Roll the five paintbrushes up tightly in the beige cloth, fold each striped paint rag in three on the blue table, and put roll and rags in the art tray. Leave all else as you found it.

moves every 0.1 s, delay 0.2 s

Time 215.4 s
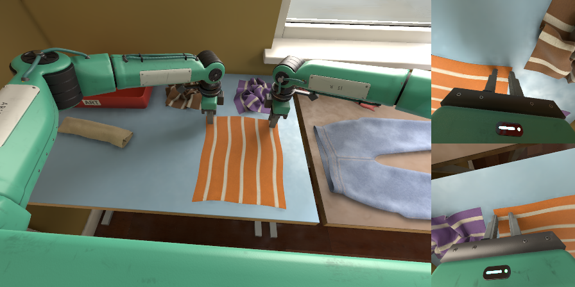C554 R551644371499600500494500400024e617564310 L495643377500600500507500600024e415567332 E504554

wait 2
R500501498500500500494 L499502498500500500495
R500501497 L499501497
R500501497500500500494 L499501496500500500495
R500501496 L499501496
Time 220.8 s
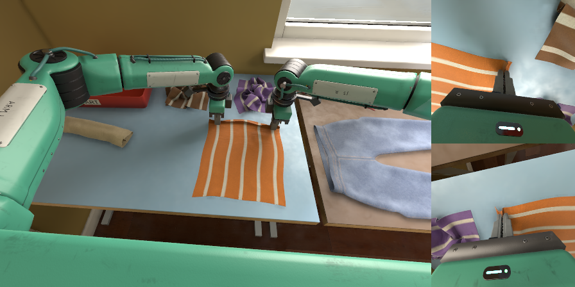C554 R551644365500600501493501400002e620563308 L501642372500600500507500600002e419567333 E504554

L499503498500500501504
hold
hold
hold
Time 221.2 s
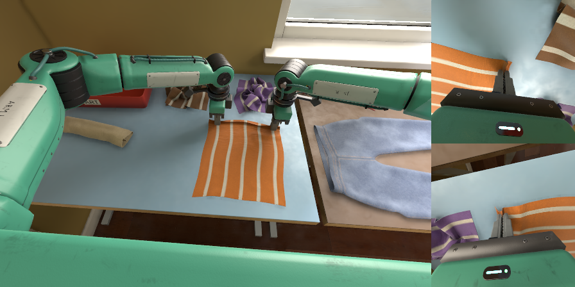C554 R551644365500600500493500400002e620563308 L501642372500600501507500600002e419567333 E504554

hold
R499498497500500500500 L499498497
R499494496 L499493496500500500500e498494500
R499489496501500500500 L499487496501500500500
R499485494502500500500 L499484494502500500500
R499484492503500500500 L498484491502500499500
R499485490503500500500 L498484489503500499500
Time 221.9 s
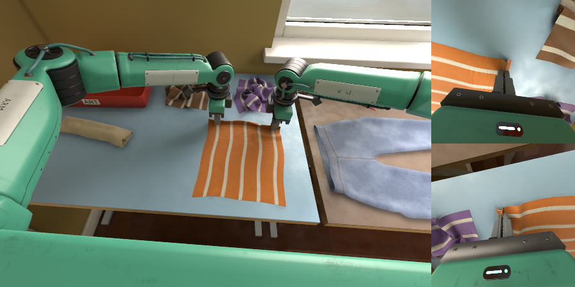C555 R551642363500600501493501400002e621562307 L501640371500600501507499600002e418564333 E504554

R498486487504500499500 L498484487504500500500
R498487485505500499500 L498486483505500500500
R498488482506500499500 L498488480506500500500
R498491480507500500500 L497490479507500499500
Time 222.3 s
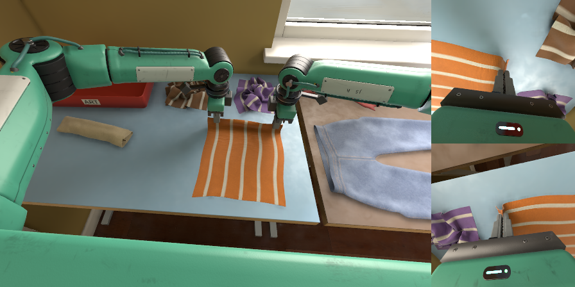C554 R551636360500600505493505400002e624559305 L501633367500600505507495600002e414560332 E504554

R498494479508500500500 L497493478508500499500e492491498
R498496478508500499500e509497492 L497496477508500499500
R498499478507500499500e506499494 L497499477507500500500
R497502479507500499500e505501495 L497503477507500500500
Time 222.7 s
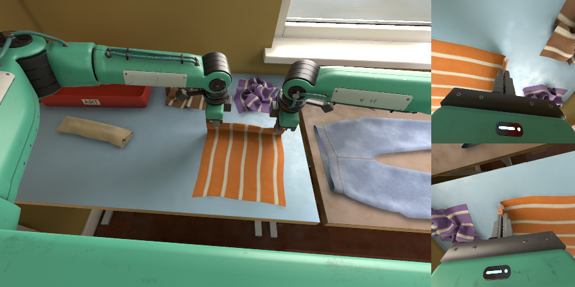C554 R550632352501599515493515401002e629557301 L500629359501599515506485599002e410557331 E504554

R497506480507500500500 L497507478507500500500
R498507482507500500500 L498508480507500499500
R498510484506500500500 L498511483506500500500
R498513487505500499500 L498513486504500500500
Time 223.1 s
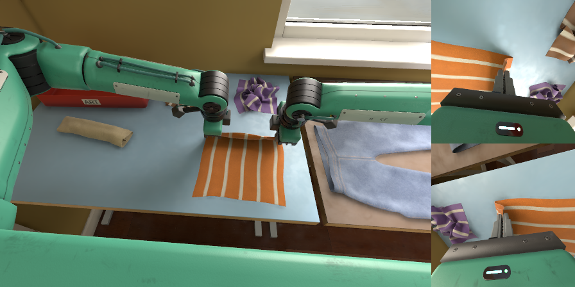C554 R549633344502597526493526404002e632558299 L499631350502597526506474596002e408556331 E504554

R498514490 L499514490503500500500
R499513493502500500500 L499514493
R499511495 L499513495502501500500
R500510497500500500510 L499511496501500499510
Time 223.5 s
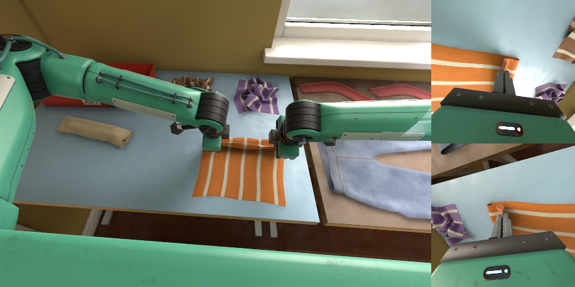C554 R548638339502595532494532406002e633561298 L498636344502595532506468594002e408559331 E504554

R500506499495500500508 L499506498495500500508
R500502501489500500513 L499502501489500501511
R500500502485500501500 L500500503485500501500
R499500502485500501500e492495508 L500501502485500501500
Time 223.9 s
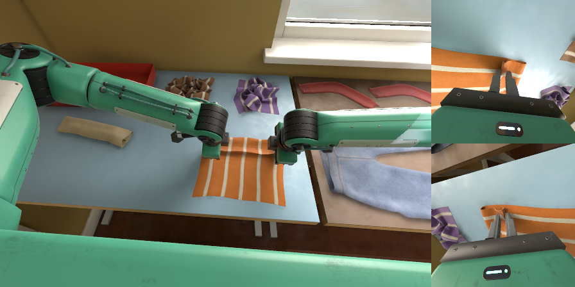C554 R548642338502595531493531405012e633564298 L498641343502595531506469595010e408562331 E504554

R499499501490500501500 L500500500490500500500
L500498499496500500500
hold
hold
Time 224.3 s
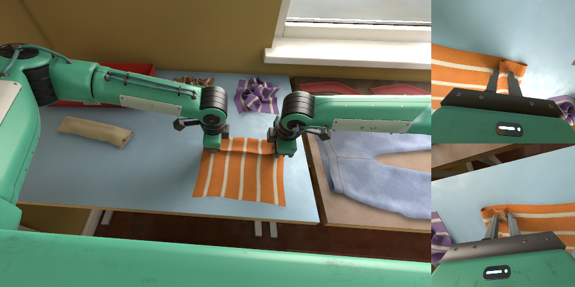C554 R548643338501599512493512401022e631562299 L498641344501599512507488599022e408563330 E504554

hold
hold
hold
R500501500494500500500 L499501500494500501500
R500502501488500501500 L499502501488500501500
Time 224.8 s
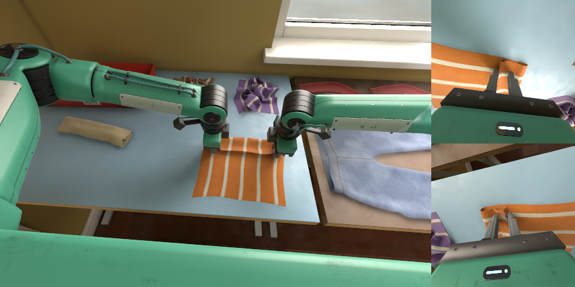C554 R548642338501599512493512401022e631562300 L498641344501599512507488599022e408563330 E504554

R498501496490500501500 L499502496490500500500
R497500489 L499500489
R497500483 L498499484
R498500482 L497499483e500497500
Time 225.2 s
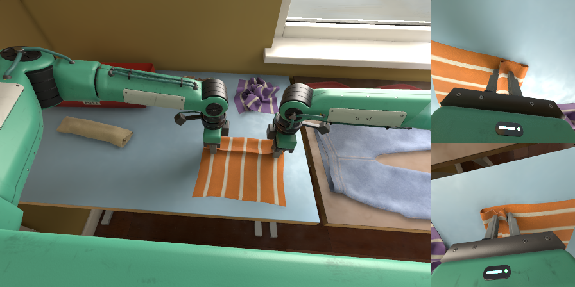C555 R548643337500600500493500400022e629562300 L498642342500600500507500600022e408564330 E504554

R498500483 L497500484e500497500
R498500485 L498499485e497501499
R498500484 L498499485e498503499
R498500484 L497499484
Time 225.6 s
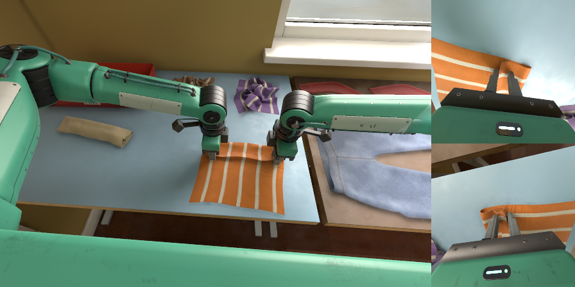C554 R547643331500600500493500400022e630563300 L497642337500600500507500600022e407563330 E504554

R498500484 L497499484
R498500484e499499500 L497499485
R498500484 L498500484
R498499485500500500504 L498498485500500500504
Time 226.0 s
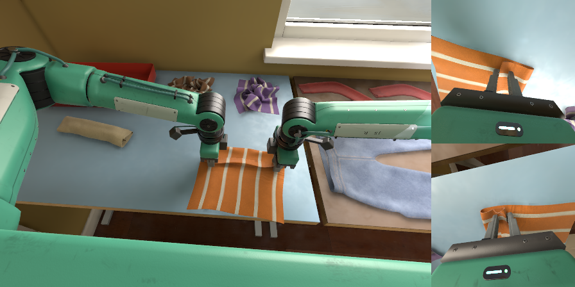C554 R547643325500600500493500400022e632563299 L496641330500600500507500600022e406564330 E504554

R498492490 L499491490
R499484495499500500508 L499483496500500500504
R499478499 L500479499
R499479500 L500479500
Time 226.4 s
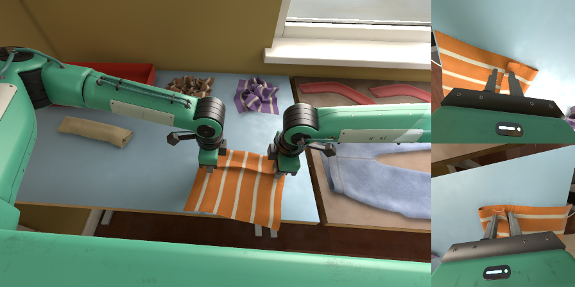C554 R546641320500600500493500400030e632562298 L496639326500600500507500600030e405564330 E504554

R500487499 L500486500
R500495499 L499495499
hold
R499499500
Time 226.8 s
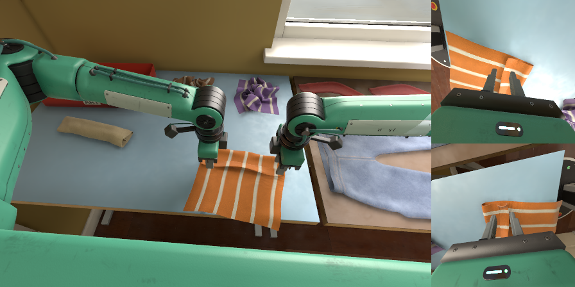C554 R546635320500600500493500400030e633559298 L496633326500600500507500600030e405560330 E504554

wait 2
R499501503499500500496 L502502505498500500496
R497504507497500500500 L505504511497500500500
R496506509496500500494 L506506514496500500495
R496505509496500500494 L506506513496500500500
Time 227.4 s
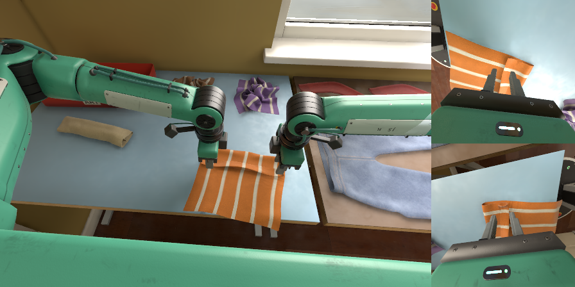C554 R546635322500600498493498400026e632559299 L496634327500600499507501600026e406561330 E504554

R497505509497500500494 L505505513496500501496e510501503
R497505508497500501494 L505505513496500501500
R497505508496500501496 L506505514497500500495
R497505508496500500500 L505506513497500500500
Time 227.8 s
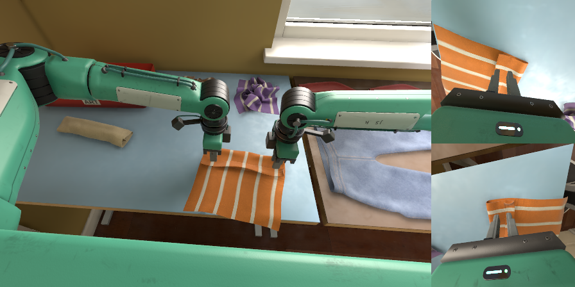C554 R545637325500600493493493400016e630560300 L499636332499600493507507600017e408562331 E504554

R497505505 L503505508498500500500
R498506501 L501505502
R500506499 L500505499
R500505499 L499506499
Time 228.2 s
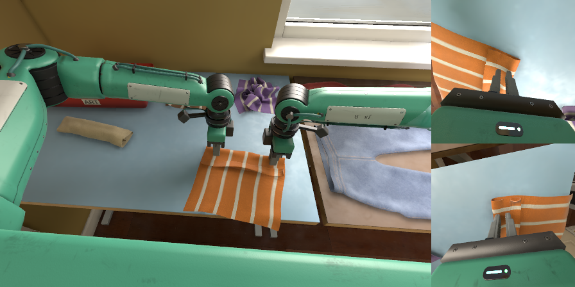C554 R544640328499599488493488401012e627562302 L501638338499599488507512599012e411564331 E504554

R500505500 L499506499
R499506500 L499506499
hold
R500502498
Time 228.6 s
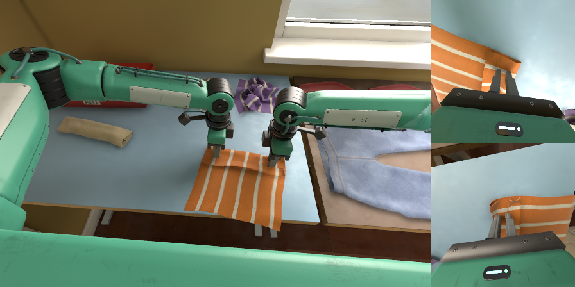C554 R544643329499599489493489401012e627564303 L501641338499599489507511599012e412566331 E504554

hold
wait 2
R500502499 L500501500
R500502500500500500507e498497502 L500502501500500500507
R499502501501500500500e498498502 L499502500502500500500
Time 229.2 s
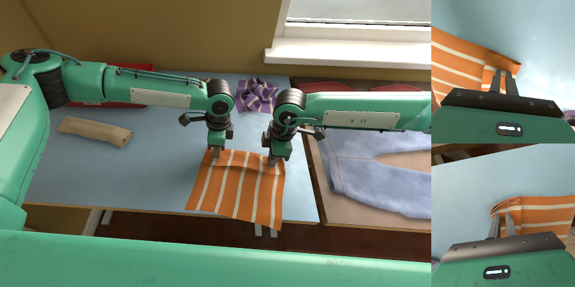C554 R544643329499599489493489401012e627564303 L501642338499599489507511599012e412566331 E504554

R499502502503500500508 L498502500503500500507
R499502503503500500500 L498502500503500500500
R500502504502500500507 L498502501502500500507
R500502504502500499500 L498502501502500500500
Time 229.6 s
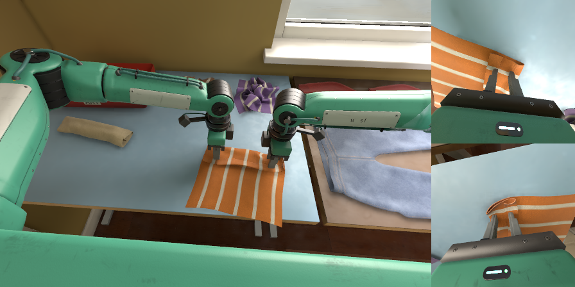C554 R543643330499600491493491401025e627563303 L501642338499600491507509599025e411565332 E504554

R499502504501500499506 L498502501502500500507
R499502504501500500500 L498502501
R499502504501500500507 L498502502501500500506
R500502504
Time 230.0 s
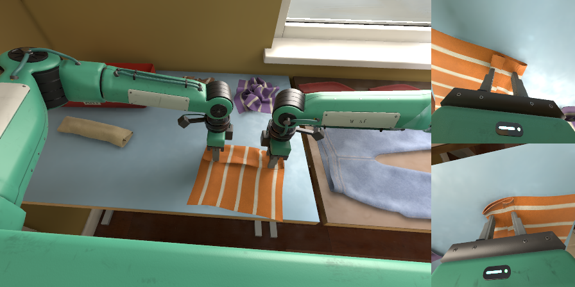C554 R543643331500600495493495400038e626563304 L500642339499600495507505600039e411565332 E504554

R500502504500500500507 L498502501500500500507
R499502504500500500500 L498502501
R499502503500500500507 L498502501500499500507
R499502504 L498502501
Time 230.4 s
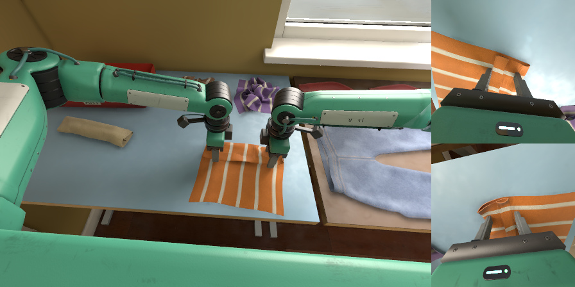C554 R543643333500600496493496400051e626563304 L500642340500600496507504600051e411565331 E504554

R500502504500500500507 L498502502500500500507
R500502504
R499502503500500500507 L498502501500500500506
R499501503 L498502501
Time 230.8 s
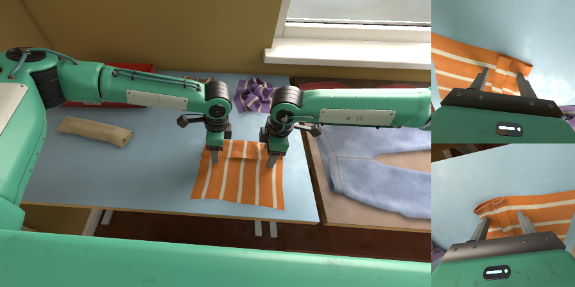C554 R543643335500600497493497400065e625563305 L500642340500600497507503600065e410565331 E504554

R499501504500500500506 L497502501500500500507
R499501504 L497502501
R499501503 L498502501
hold
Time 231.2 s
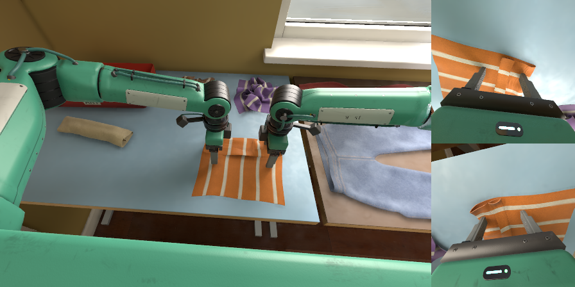C554 R542643337500600498493498400077e625563305 L499642341500600498507502600078e410565331 E504554

R500501500
hold
hold
R500498499 L498498499
R500494499 L498495499
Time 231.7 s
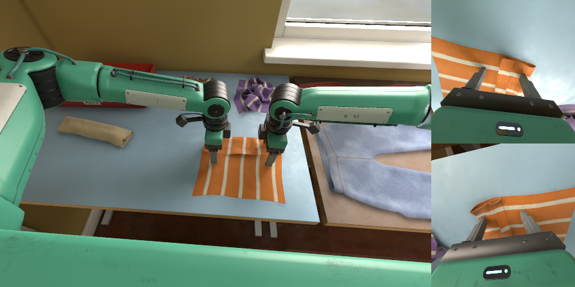C554 R542643338499600498493498400077e624563305 L499642341500600498507502600078e410565331 E504554

R500492500 L499492499
R500491498500500500494 L500491498500500500494
R500494493 L498494493
R501497488501500500494 L495498488501500500494
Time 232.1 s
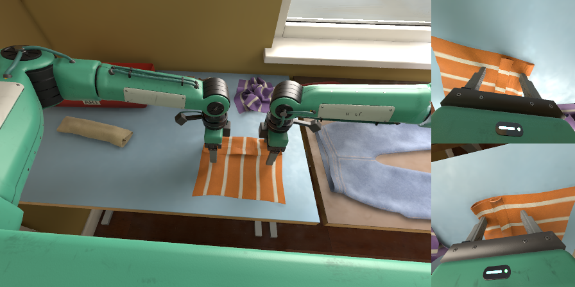C554 R542641338500600498493497400076e625562305 L499640341500600497507503600078e409564331 E504554

R501500485 L494500486
R501501484501500499494 L494500486501500500494e496496499
R501501484 L493500486e496496499
R501500484501500500494e504498497 L493499486501500500494e495499498
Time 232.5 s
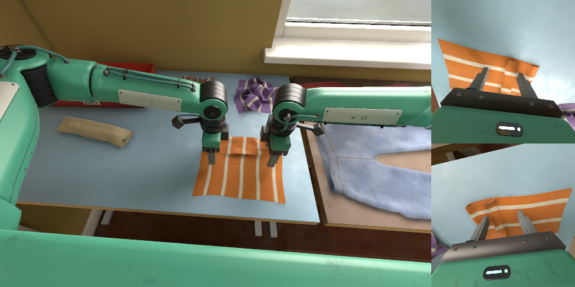C554 R543640333500600499493499400060e627561303 L497639337500600498507502600061e407563330 E504554

R501500484e505498496 L494500486
R501500485501500500494 L495500487501500500494
R501504490 L496504491
R500506496500500500494 L498506496500500500494
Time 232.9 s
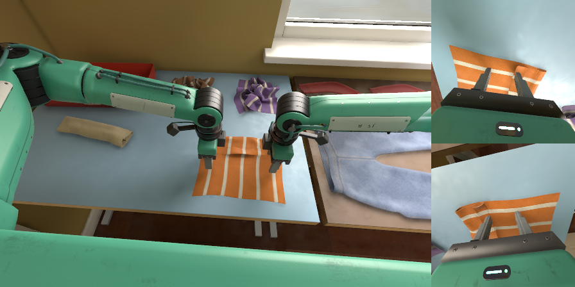C554 R543641327500600500493500400048e628561302 L495639331500600500507500600049e405562330 E504554

R499508499 L499508499
R500508500500500500494 L500507499500500500494
R500505500 L500504499
R500504500500500500494 L500502499500500500494
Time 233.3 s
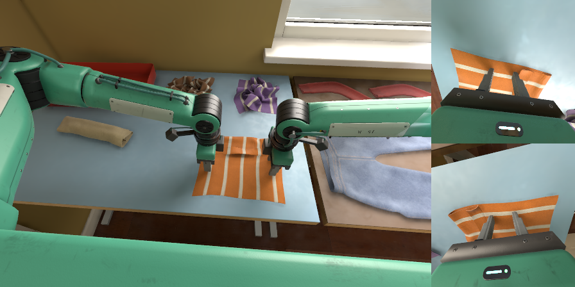C554 R543643325500600500493500400036e629563301 L494642330500600500507500600037e404564329 E504554

R500504501 L500502501
R501504502500500500494 L500502502500500500494
R501503503 L500502503
R501503503501500500495 L500502503500500500494
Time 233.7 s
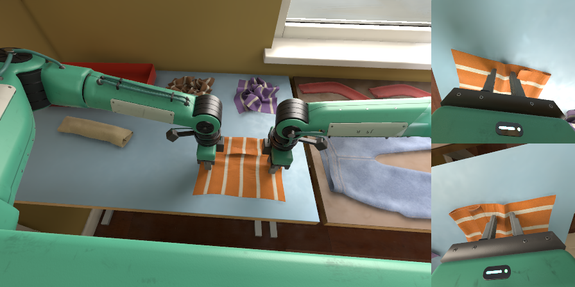C554 R543643326500600500493500400025e629563302 L494642331500600500507500600025e405564330 E504554

R501503503 L500502503
R500503502500500500494 L500502502500500500495
R500504503 L500502503
R500503503500500499496 L499502503500500500496
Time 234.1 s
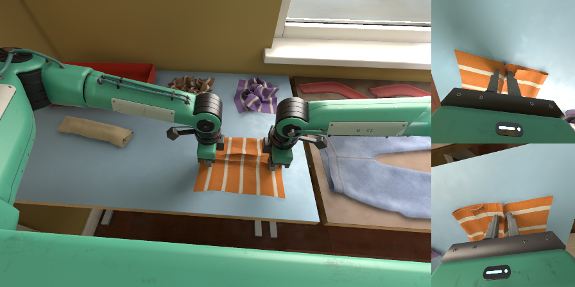C554 R543643327500600500493500400014e629563302 L494642332500600500507500600014e405564330 E504554

R501503503 L499502503
R501503503501500500497 L500502502500500500497
R501503503 L500502503
R500503502500500500497 L500502502500500500497
